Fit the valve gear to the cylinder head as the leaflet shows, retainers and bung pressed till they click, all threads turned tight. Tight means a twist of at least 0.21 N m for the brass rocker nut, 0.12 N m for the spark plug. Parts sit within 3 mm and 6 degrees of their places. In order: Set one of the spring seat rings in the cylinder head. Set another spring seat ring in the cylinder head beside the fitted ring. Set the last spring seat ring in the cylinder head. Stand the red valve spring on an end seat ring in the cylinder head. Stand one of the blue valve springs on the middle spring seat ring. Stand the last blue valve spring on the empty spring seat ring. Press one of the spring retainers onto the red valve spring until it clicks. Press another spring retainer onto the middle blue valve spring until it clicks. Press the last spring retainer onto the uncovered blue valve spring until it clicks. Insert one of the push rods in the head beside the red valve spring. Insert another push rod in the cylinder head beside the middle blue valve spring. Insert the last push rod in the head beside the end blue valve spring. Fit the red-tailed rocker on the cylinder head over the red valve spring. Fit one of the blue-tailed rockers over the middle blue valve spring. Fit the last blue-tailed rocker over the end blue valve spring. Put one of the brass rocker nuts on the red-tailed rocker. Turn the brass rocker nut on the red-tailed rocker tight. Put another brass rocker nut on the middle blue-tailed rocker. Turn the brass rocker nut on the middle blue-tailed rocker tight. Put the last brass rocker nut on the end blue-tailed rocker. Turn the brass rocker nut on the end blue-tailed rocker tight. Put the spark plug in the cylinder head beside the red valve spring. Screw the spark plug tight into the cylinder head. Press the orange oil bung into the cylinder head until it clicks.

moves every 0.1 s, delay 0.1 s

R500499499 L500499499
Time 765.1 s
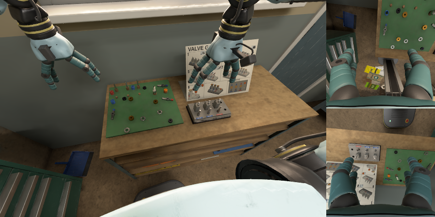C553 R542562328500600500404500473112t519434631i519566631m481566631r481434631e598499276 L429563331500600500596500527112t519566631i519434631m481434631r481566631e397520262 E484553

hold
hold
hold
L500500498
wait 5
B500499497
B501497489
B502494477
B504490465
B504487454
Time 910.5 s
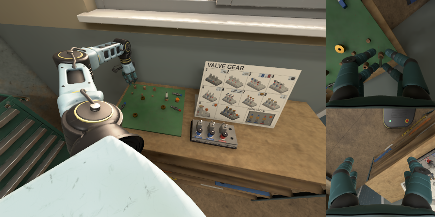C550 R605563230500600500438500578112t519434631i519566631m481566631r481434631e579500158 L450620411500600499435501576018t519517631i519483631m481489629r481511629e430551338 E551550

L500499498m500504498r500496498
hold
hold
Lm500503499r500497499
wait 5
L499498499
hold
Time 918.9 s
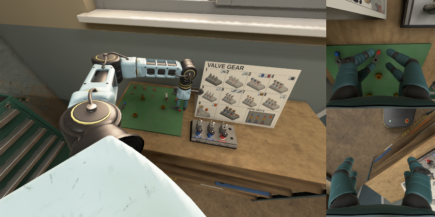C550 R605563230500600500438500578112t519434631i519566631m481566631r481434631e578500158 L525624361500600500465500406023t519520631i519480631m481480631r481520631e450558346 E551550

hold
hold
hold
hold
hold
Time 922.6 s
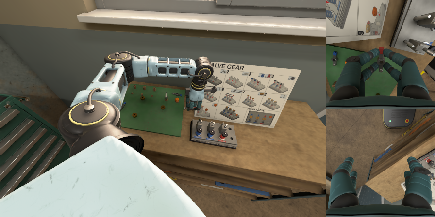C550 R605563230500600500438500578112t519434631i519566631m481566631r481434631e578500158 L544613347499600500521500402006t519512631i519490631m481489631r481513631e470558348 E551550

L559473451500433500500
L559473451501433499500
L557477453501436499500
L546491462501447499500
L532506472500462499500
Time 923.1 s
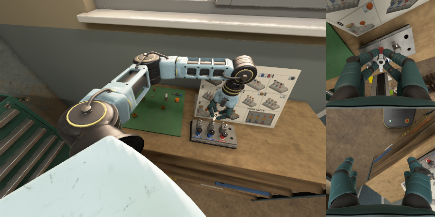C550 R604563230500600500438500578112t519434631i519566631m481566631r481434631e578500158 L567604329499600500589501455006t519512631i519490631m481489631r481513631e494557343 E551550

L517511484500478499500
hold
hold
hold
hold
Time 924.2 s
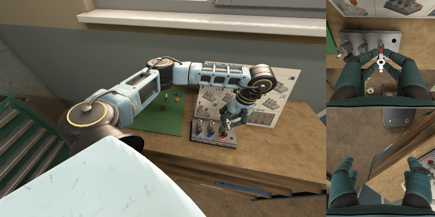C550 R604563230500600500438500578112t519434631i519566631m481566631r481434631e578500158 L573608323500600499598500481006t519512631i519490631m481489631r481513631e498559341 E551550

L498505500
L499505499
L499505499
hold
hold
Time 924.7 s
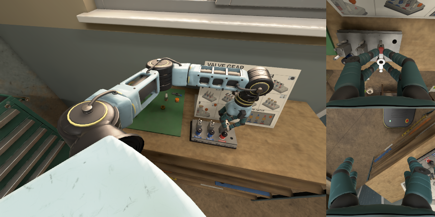C550 R604563230500600500438500578112t519434631i519566631m481566631r481434631e578500158 L573610323500600500598500481006t519512631i519490631m481489631r481513631e498560341 E551550

hold
hold
hold
L499501500
L499504500
L499505500
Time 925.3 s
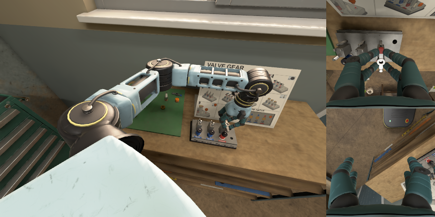C550 R604563230500600500438500578112t519434631i519566631m481566631r481434631e578500158 L573611323500600500598500481006t519512631i519490631m481489631r481513631e498560341 E551550

L499505500
L499504500
L499502501
L500501500
L500500499
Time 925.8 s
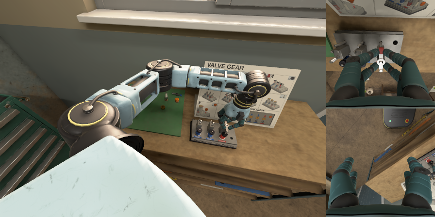C550 R604563230500600500438500578112t519434631i519566631m481566631r481434631e578500158 L573613323500600500598500481006t519512631i519490631m481489631r481513631e498561341 E551550

L499500498
L498500497
L497500498
L497500500
L498501500
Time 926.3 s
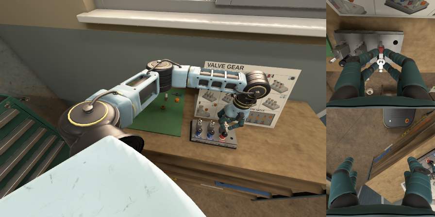C550 R604563230500600500438500578112t519434631i519566631m481566631r481434631e578500158 L572613323500600500598500481006t519512631i519490631m481489631r481513631e498561341 E551550

L499502500i500506498r500491496
L500503499
L501502499
L499502500
L498501500
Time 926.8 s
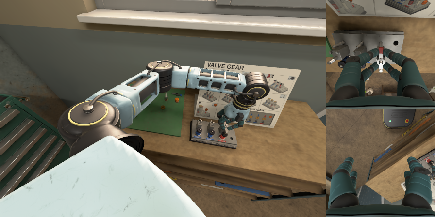C550 R604563230500600500438500578112t519434631i519566631m481566631r481434631e578500158 L573614323500600500598500481006t519512631i519489631m481489632r481513631e498562340 E551550

L498501500
L499501499
hold
hold
L499500500
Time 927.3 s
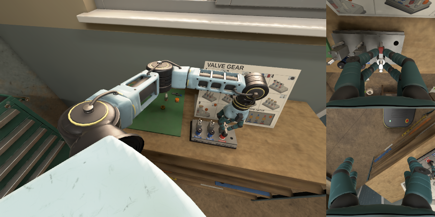C550 R604563230500600500438500578112t519434631i519566631m481566631r481434631e578500158 L573615323500600500598500481006t519512631i519489631m481489632r481513631e498562340 E551550

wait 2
Lt500498499i500504498m500505498r500495498
Lt500499500i500499500m500499500r500499500
Lt500502500i500498500m500498500r500502500
Lt500504500i500496500m500496500r500504500
Lt500505500i500496500m500496500r500505500
Li500495500m500495500r500503500
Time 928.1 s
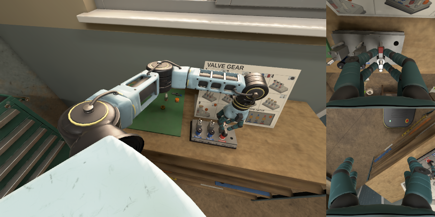C550 R604563230500600500438500578112t519434631i519566631m481566631r481434631e578500158 L573615323500600500598500481011t519514631i519487631m481486632r481516631e498562341 E551550

hold
Lt500501500m500498499
L499494499t500501500
L499484499
L493472502
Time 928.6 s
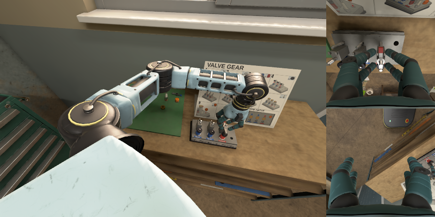C550 R604563230500600500438500578112t519434631i519566631m481566631r481434631e578500158 L573614323500600500598500481019t519517631i519483631m481482631r481518631e498562341 E551550

L482461506
L464465512500501500500
L443480519500502501500
L428497525
L418508529500502501500
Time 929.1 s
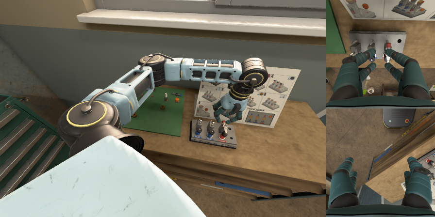C550 R604563230500600500438500578112t519434631i519566631m481566631r481434631e578500159 L561603327501600500598499480019t519518631i519482631m481482631r481518631e484558347 E551550

L415513530500502501500
L414515529500502501500
L414516528500502501500
L414516528500502501500
L414516528500502501500
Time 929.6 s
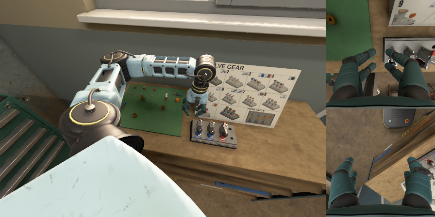C550 R605563230500600500438500578112t519434631i519566631m481566631r481434631e578500158 L529608339501600500597499478019t519518631i519482631m481482631r481518631e449556346 E551550

L414516529500502502500
L414515529500502502500
L414515529500503501500
L415515528e444476451
L415515528500502501500
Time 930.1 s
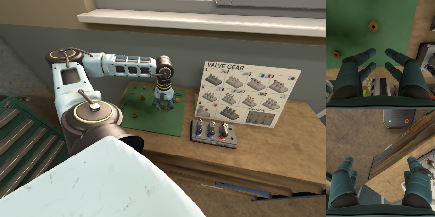C550 R605563230500600500438500578112t519434631i519566631m481566631r481434631e579500159 L496615351501600500597499475019t519518631i519482631m481482631r481518631e421546331 E551550

L415515528500502501500
L415515528500502501500
L415515528500502501500
L416514529501502501500e483491470
L422513526501502501500
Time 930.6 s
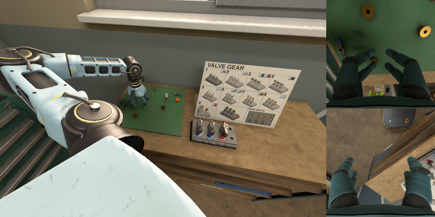C550 R605563230500600500438500578112t519434631i519566631m481566631r481434631e579500159 L464621364501600499596499472019t519518631i519482631m481482631r481518631e409540315 E551550

L432511522
L450508515
L471505509501501500500
hold
L496500501
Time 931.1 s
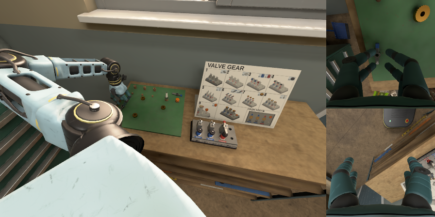C550 R605564230500600500438500578112t519434631i519566631m481566631r481434631e579500159 L442625371500600499596499471019t519518631i519482631m481482631r481518631e407539311 E551550

hold
hold
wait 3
L501499498
hold
hold
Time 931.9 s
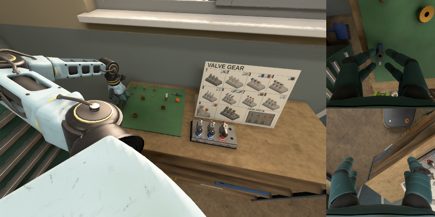C550 R605564230500600500438500578112t519434631i519566631m481566631r481434631e579500159 L441625372500600500595500470019t519518631i519482631m481482631r481518631e407539311 E551550

hold
L499502499500501501500
L498505499500502501500
L498508499
L499510498
L499514498
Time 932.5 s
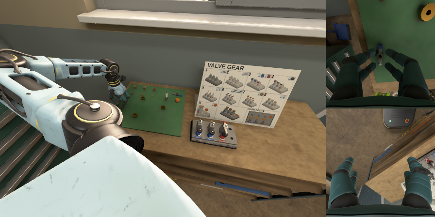C550 R605564230500600500438500578112t519434631i519566631m481566631r481434631e579500159 L441627371499600500595500469019t519518631i519482631m481482631r481518631e407539311 E551550

L500518499
L500517499
L500512499
hold
hold
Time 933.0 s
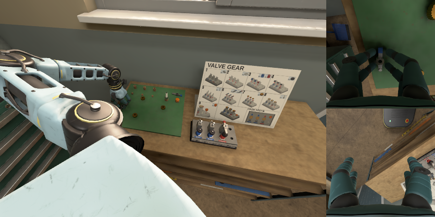C550 R605564230500600500438500578112t519434631i519566631m481566631r481434631e579500159 L441633371499600500595500468019t519518631i519482631m481482631r481518631e408540314 E551550

L500500499
L500500499
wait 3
Lt500496500i500505500m500504500r500495500
hold
Lt500496500i500505500m500504500
